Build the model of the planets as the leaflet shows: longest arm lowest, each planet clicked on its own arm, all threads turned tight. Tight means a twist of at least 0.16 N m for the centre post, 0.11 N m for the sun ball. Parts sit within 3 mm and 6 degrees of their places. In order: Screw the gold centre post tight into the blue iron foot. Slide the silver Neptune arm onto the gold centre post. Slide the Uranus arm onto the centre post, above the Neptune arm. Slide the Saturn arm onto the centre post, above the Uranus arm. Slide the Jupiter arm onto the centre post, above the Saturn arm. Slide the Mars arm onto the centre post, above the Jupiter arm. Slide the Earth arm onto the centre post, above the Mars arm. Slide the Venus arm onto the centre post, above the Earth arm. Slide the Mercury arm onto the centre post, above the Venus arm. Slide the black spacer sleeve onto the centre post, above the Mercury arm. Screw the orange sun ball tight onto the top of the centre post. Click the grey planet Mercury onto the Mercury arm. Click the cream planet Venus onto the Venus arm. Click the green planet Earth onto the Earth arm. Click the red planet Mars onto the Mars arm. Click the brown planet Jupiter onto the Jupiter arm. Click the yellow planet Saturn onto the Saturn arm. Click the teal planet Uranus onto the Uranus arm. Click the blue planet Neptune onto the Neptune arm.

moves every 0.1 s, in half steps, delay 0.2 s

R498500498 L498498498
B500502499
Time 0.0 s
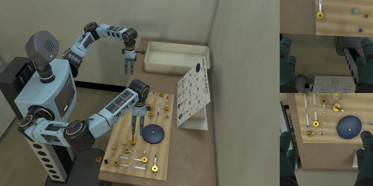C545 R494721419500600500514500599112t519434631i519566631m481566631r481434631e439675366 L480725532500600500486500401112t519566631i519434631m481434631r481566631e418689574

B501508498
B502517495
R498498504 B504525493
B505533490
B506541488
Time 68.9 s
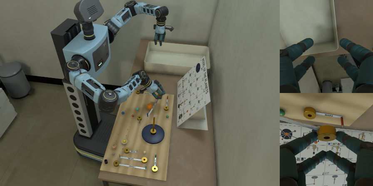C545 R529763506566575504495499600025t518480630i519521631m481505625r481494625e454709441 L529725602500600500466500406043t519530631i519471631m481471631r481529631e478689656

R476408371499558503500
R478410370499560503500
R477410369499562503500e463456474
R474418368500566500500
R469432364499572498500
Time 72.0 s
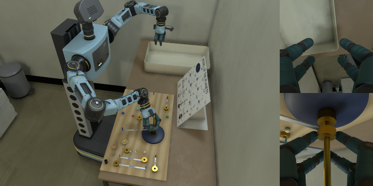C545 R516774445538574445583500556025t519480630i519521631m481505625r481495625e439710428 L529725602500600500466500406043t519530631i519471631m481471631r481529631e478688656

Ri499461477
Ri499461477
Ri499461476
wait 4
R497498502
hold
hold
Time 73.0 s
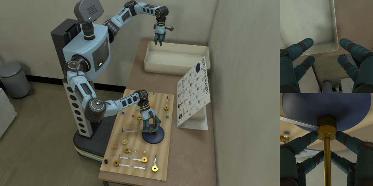C545 R516776445538574445583499556025t519480630i519521630m481505625r481495625e439712429 L529725602500600500466500406043t519530631i519471631m481471631r481529631e478688656

hold
Rt500513495i499478491m500489494r500511494
Rt501500500i500499500m500501500r500501500
Rt500498500i500502500m500502500r500498500
Rt500496500i500504500m500504500r500496500
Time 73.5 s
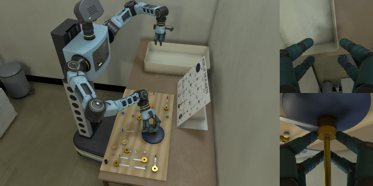C545 R516776445538574445583499556025t519480630i519521631m481505625r481495625e439712429 L529725602500600500466500406043t519530631i519471631m481471631r481529631e478688656

Rt499492500i500508500m500514502r500486502
Rt499491501i500509500m500517504r500483504
Rt499496501i500504500m500516504r500484504
Rm500511503r500488503
Ri500499500m500507502
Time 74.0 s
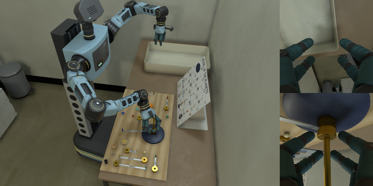C545 R515776446538574445583499556041t519472630i519529631m481517628r481483628e439712429 L529725602500600500466500406043t519530631i519471631m481471631r481529631e478688656

hold
R493496504r500497501
R487490516m500502500
R474482530500498500500
R457474541500496500500t500499500
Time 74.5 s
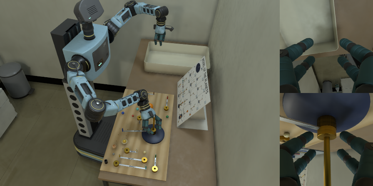C545 R515776446538574445583499556043t518471631i519530631m481528631r481472631e439712429 L529725602500600500466500406043t519530631i519471631m481471631r481529631e478688656

R440472533500490500500
R423474511501484502500
R410482474502474503500
R401490439503466505500
R395498416503462505500
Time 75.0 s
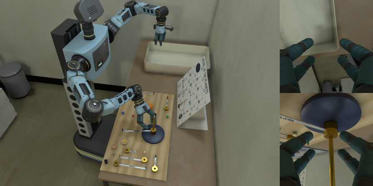C545 R506771452541574447580499561044t518470631i519530631m481530631r481470631e434710426 L529725603500600500466500406043t519530631i519471631m481471631r481529631e478688656

R394502407503460505500
R391502407503462505500
R391502410504462507500
R391504410503462505500e313464556
R396508406502462503500e340466567
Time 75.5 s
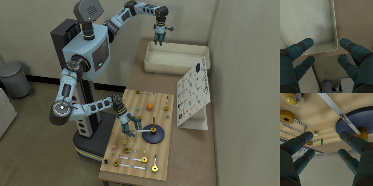C545 R485771436551577462560500580044t518470631i519530631m481530631r481470631e396704418 L529725602500600500466500406043t519530631i519471631m481471631r481529631e478688656

R407514398500462500500
R422520388498460494500
R442526389496464491500
R464526396495468489500e506460498
R481524414496476491500e523484487
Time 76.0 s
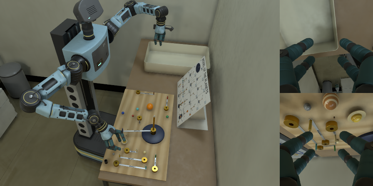C545 R464774416558579479535499594044t518470631i519530631m481530631r481470631e364695430 L529725602500600500466500406043t519530631i519471631m481471631r481529631e478688656

R494520437497484492500
R499516460497490495500
R501508480498496497500
hold
hold
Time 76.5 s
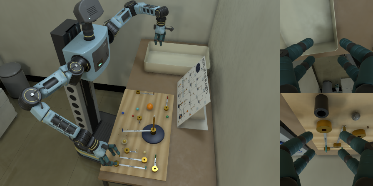C545 R460779399565575489518499598044t518470631i519530631m481530631r481470631e366692429 L529725602500600500466500406043t519530631i519471631m481471631r481529631e478689656

hold
hold
hold
R499498503
R501498504
hold
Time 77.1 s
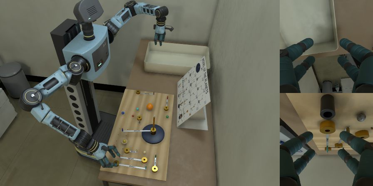C545 R460779398566574489517500598044t518470631i519530631m481530631r481470631e367693428 L529725602500600500466500406043t519530631i519471631m481471631r481529631e478689656

hold
R498500501
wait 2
R500502500
R506506501
R512514499
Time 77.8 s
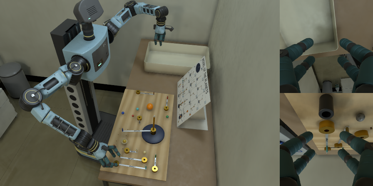C545 R460779398566574489517500599044t518470631i519530631m481530631r481470631e367693428 L529725602500600500466500406043t519530631i519471631m481471631r481529631e478689656

R519524499
R519526497
R515522497
R507512500
R501506502
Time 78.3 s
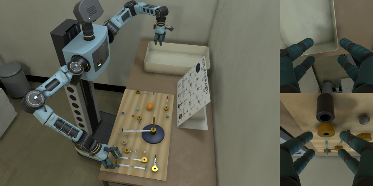C545 R463783398566574489517500599044t518470631i519530631m481530631r481470631e371695426 L529725602500600500466500406043t519530631i519471631m481471631r481529631e478689656

hold
hold
Rt500502500i500498500m500498500r500503500
Rt500512500i500488500m500488500r500512500
Rr500512500
Rt500512500i500488500m500488500r500512500
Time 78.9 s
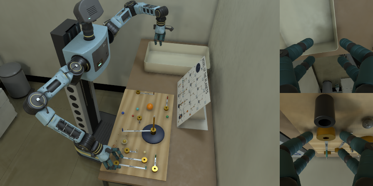C545 R464785398566574489517500599043t518470631i519530631m481530631r481471631e372696425 L529725602500600500466500406043t519530631i519471631m481471631r481529631e478689656

Rt500505498i500492498m500493498r500508497
Rt500514493i500477490m500481491r500520490
R500500500t500523488i500464480m500471483r500530482
Rt500519492i500470485m500480489r500520489
Rt500511497i500479492m500497499r500503499
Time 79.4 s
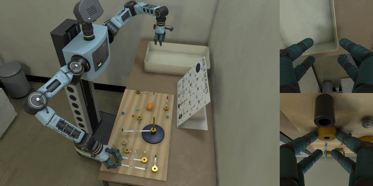C545 R464785398566574489517500599027t518479631i519522631m481513629r481488629e372696425 L529725602500600500466500406043t519530631i519471631m481471631r481529631e478689656

R501490502t500509497i500481493m500499500r500501500
R505476504
R519450514500504500500t500510497
R534424525500508500500
R553400536499512498500t500513496i500478491m500495497r500505497
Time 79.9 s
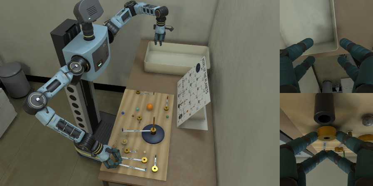C545 R465784398566574489517500599026t518479630i519522631m481507626r481494626e372695425 L529725602500600500466500406043t519530631i519471631m481471631r481529631e478689656

R567386542499514498500t500516494i500474488m500491495r500509495
R575378546499516498500t500518493i500470486m500487493r500513493
R578378548500518500500t500521491i500467483m500484491r500516491
R581388559500522500500t500524489i500463479m500481488r500518488
R585404573500526500500t500525488i500461477m500479486r500520486
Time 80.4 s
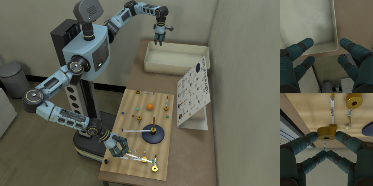C545 R476764405565574483525500597026t518480630i519521631m481507626r481495625e371693426 L529725602500600500466500406043t519530631i519471631m481471631r481529631e478689656

R589424589500530500500
R593440602500532500500t500524489e633542461
R595452609501532497500e656536470
R595460612501530497500
R590466608499528498500
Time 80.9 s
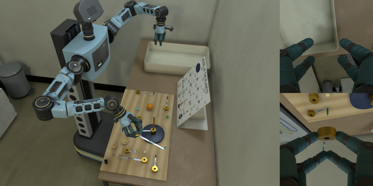C545 R494744421559575471544501590025t518480630i519521631m481506626r481496625e387699419 L529725602500600500466500406043t519530631i519471631m481471631r481529631e478689656

R581472599499526498500
R564482580499520498500
R542492556499514498500
R521500532
hold
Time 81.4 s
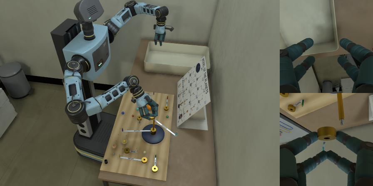C545 R513737442553574459561500579025t518480630i519521631m481506626r481496625e422705420 L529725602500600500466500406043t519530631i519471631m481471631r481529631e478688656

hold
hold
hold
hold
hold
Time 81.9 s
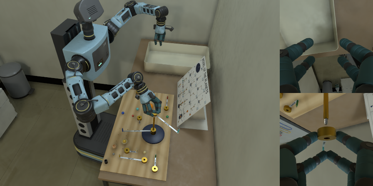C545 R516737446552574457564500577025t518480630i519521631m481506626r481496625e428706423 L529725602500600500466500406043t519530631i519471631m481471631r481529631e478689656

R496498498
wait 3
R496508501
R496516501500502500500
R496526501
R497528499
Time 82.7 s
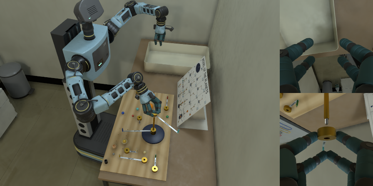C545 R516737446552574457564500577025t518480630i519521631m481506626r481496625e428706422 L529725602500600500466500406043t519530631i519471631m481471631r481529631e478689656

R497534499
R497540499
R497560499t500523490i500461476
R497582499
R497600499
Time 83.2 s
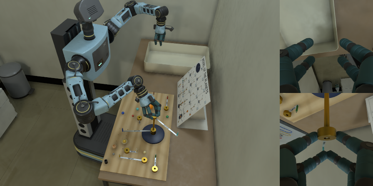C545 R516744446551574457564500577025t518480630i519521631m481506626r481496625e428708423 L529725602500600500466500406043t519530631i519471631m481471631r481529631e478689656

R497608499e500532507
R497600499
R497584499
R497560499
R497536499
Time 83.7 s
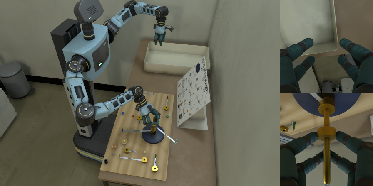C545 R516765446551574457564500577025t518480630i519521631m481506626r481496625e427715424 L529725602500600500466500406043t519530631i519471631m481471631r481529631e478688656

R497516499
R497506499
hold
hold
hold
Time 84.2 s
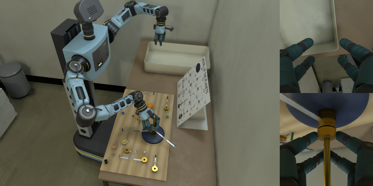C545 R516773446551574457564500577025t518480630i519521631m481506626r481496625e427718425 L529725602500600500466500406043t519530631i519471631m481471631r481529631e478688656

Rt500512496i500478491m500489494r500510494
Rt501500500i500501500m500501500r500501500
Rt500498500i500502500m500502500r500498500
Rt500496500i500504500m500504500r500496500
Rt500492500i500507500m500513502r500485502
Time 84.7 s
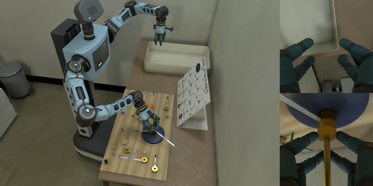C545 R516773446551574457564500577028t519479630i519523631m481508626r481495626e427718425 L529725602500600500466500406043t519530631i519471631m481471631r481529631e478688656

Rt500491501i500508500m500516504r500482504
Rt500496501i500504500m500515504r500483504
Rt500499501i500501500m500511503r500488503
Rr500493502
Rm500504501r500495501
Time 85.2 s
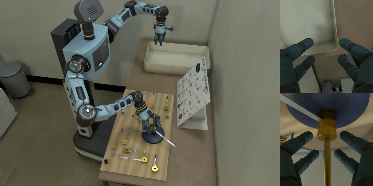C545 R516773446551574457564500577044t519470631i519530631m481524630r481477629e427718425 L529725602500600500466500406043t519530631i519471631m481471631r481529631e478688656

R492496506r500497501
R482490512m500502500
R467482522
R450472529m500501500
R432466521
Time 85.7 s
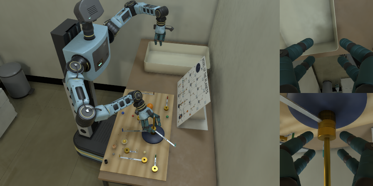C545 R514772447551574457564500577043t519471631i519530631m481529631r481471631e427718425 L529725602500600500466500406043t519530631i519471631m481471631r481529631e478688656

R417464498500504500500
R414470459499506498500
R422482420499508498500
R441498388499508498500
R462514371500510500500
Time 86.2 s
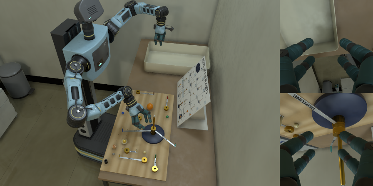C545 R499766447551574456565500576043t519471631i519530631m481529631r481471631e417715421 L529725603500600500466500406043t519530631i519471631m481471631r481529631e478688656

R484528366498510501500
R506542369500510500500
R519550378500510500500
R525552394501510502500
R523546417
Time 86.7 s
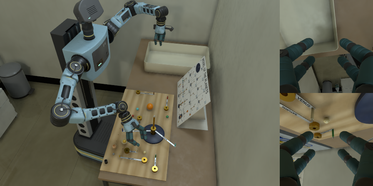C545 R495771420548574452570500571043t519471631i519530631m481529631r481470631e400709418 L529725602500600500466500406043t519530631i519471631m481471631r481529631e478688656

R519534442500504500500e524504500
R512522468500502500500e517502500
R505508487
hold
hold
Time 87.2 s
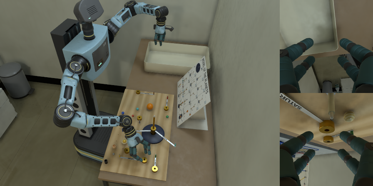C545 R499779404545574451573500568043t519471631i519530631m481529631r481470631e403710418 L529725602500600500466500406043t519530631i519471631m481471631r481529631e478688656

hold
hold
hold
R501498502
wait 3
R499504498
R504510495
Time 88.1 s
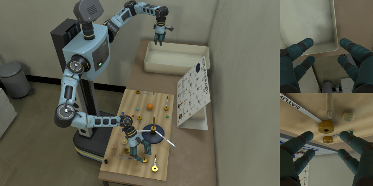C545 R499779405545574451573500568043t519471631i519530631m481529631r481470631e404710419 L529725602500600500466500406043t519530631i519471631m481471631r481529631e478688656

R508518490
R512524485
R510524486
R508520490
hold
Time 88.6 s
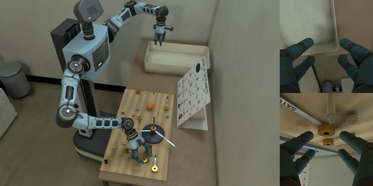C545 R501783403545574451573500568043t519471631i519530631m481529631r481470631e406712419 L529725602500600500466500406043t519530631i519471631m481471631r481529631e478688656

hold
R498500501
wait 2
Rt500512500i500489500m500488500r500512500
Ri500488500
Rt500512500i500488500m500488500r500512500
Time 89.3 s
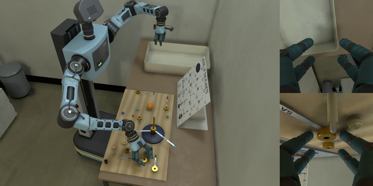C545 R502785402545574451573500568042t519471631i519530631m481529631r481471631e407713419 L529725602500600500466500406043t519530631i519471631m481471631r481529631e478688656

Rt500504499i500495499m500495499r500505499
Rt500513494i500481492m500484493r500516493
Rt500521489i500468484m500474485r500527485
Rt500517492i500473488m500481490r500520490
Rt500511496i500481493m500498499r500503499
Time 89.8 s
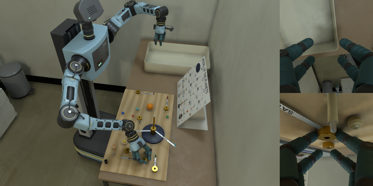C545 R502785402545574451573500568026t519480631i519523631m481511628r481489628e407713419 L529725602500600500466500406043t519530631i519471631m481471631r481529631e478688656

R498490501
R501478504499498498500r500502499
R505454511499494498500
R511428524499486498500
R519400535499480498500t500513496i500478492m500495498r500505498
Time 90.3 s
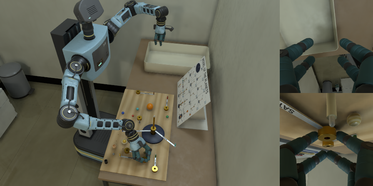C545 R502783402546574451573500568026t519480630i519523631m481507626r481494626e407713419 L529725602500600500466500406043t519530631i519471631m481471631r481529631e478688656

R524380546498472497500t500515495i500474489m500491496r500509496
R527368551499470498500t500518493i500470486m500488493r500512493
R527362554500466500500t500521491i500467483m500485491r500515491
R528368563501462502500t500523489i500464480m500482488r500518488
R527380583501452502500t500526488i500461477m500479486r500521486
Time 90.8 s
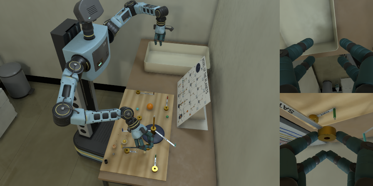C545 R507760411555573459560500580025t519480630i519522631m481506625r481495626e403707418 L529725602500600500466500406043t519530631i519471631m481471631r481529631e478688656

R527402605501442502500
R528426624500432500500t500525488
R526452625500432500500e526488499
R525472616500438500500
R518486591500452500500
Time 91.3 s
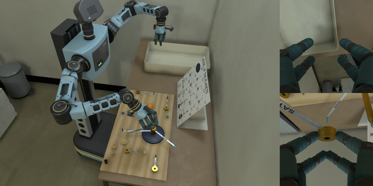C545 R513738431565574483525500597025t519481630i519522631m481505625r481495625e404702418 L529725602500600500466500406043t519530631i519471631m481471631r481529631e478688656

R512498564500466500500
R504504538502480499500
hold
hold
R498500501500498500500
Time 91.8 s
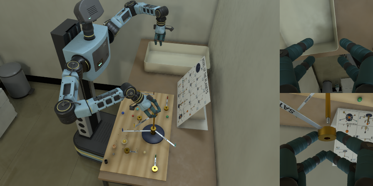C545 R517737448567574502497500600025t519481630i519522631m481505625r481495625e409702418 L529725602500600500466500406043t519530631i519471631m481471631r481529631e478689656

hold
hold
hold
R494506499
R493514497
R493522497
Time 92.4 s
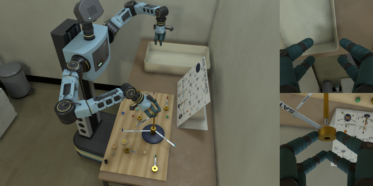C545 R517737448567574503495500600025t519481630i519522631m481505625r481495625e409702418 L529725602500600500466500406043t519530631i519471631m481471631r481529631e478689656

R494526499
R496530501
R498534501
R498548501
R498568501t499524489i501460476
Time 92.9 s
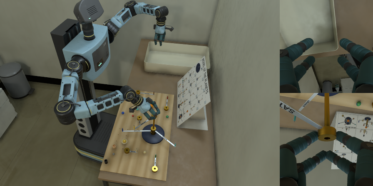C545 R516742448567574503495500600025t519481630i519522631m481505625r481495625e408703418 L529725602500600500466500406043t519530631i519471631m481471631r481529631e478689656

R497590499
R497600499
R497596499
R497580499
R497554499
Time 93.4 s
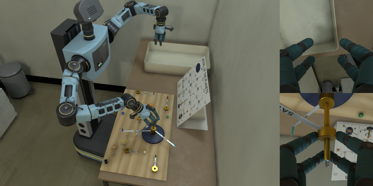C545 R516757448567574503495500600025t518481630i519522631m481505625r481495625e409707418 L529725602500600500466500406043t519530631i519471631m481471631r481529631e478689656

R497532499
R497516499
Rt501522491i500463479m500482489r500518489
R498500501t501516494i500471486m500490495r500510494
Rt500510498i500479492m500498500r500502499
